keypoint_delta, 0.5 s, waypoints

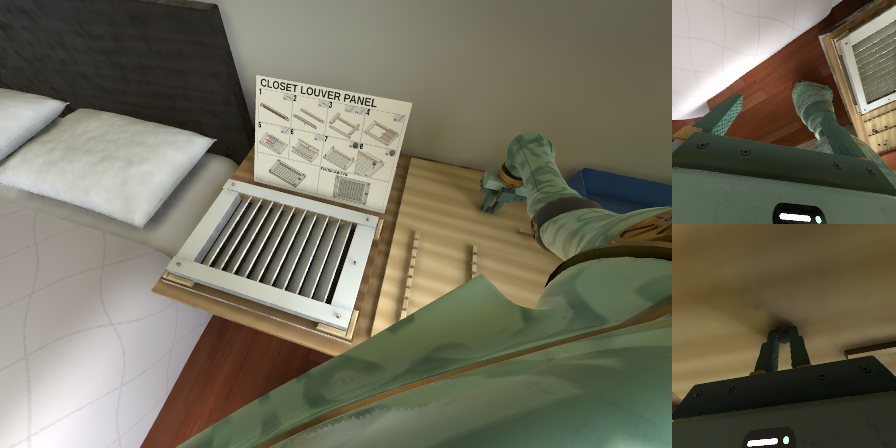R 440 650 493, 0 100 0, 95 0 -30, 16. L -531 146 48, 0 100 0, 88 0 47, 110. Base. Head -28 56. Camera 1454, 0 83 56, 100 0 0

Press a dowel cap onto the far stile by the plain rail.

R498460500516501494486501504 L500500500 B500500500
